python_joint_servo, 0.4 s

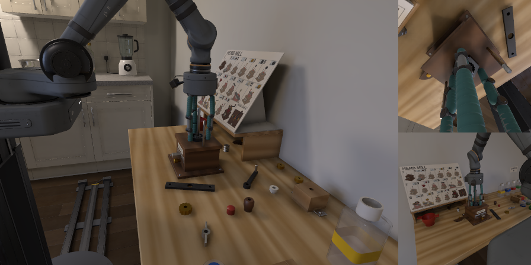R joints 37 -39 29 113 -12 44 -9, 525 -80 111, 0 0 -100, 0 -100 0, 55. Torso joints 776. Base. Camera 303 -732 381, 31 88 -36, 95 -31 4
arm.servo_j([0.642, -0.687, 0.502, 1.974, -0.206, 0.776, -0.155])
arm.gripper.move(0.055)
torso.move(0.776)
base.move(0.000, 0.000, 0.000)

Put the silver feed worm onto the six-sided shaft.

arm.servo_j([0.636, -0.679, 0.454, 1.958, -0.226, 0.850, -0.179])
